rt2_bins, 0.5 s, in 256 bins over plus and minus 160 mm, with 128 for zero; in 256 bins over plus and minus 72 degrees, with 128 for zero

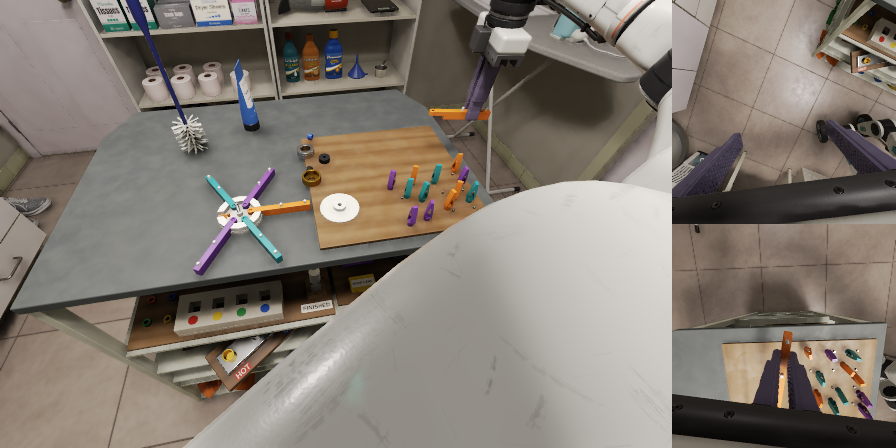R 372 -670 130, 1 0 -100, -74 68 -1, 11. L 388 483 223, 0 0 -100, 0 -100 0, 128. Base. Head -42 50. Camera 125 -52 469, 47 -43 -77, -67 -74 0

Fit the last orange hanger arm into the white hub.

0 129 128 128 128 128 128 255 128 128 128 128 128 128 0 130 128 128 128 128
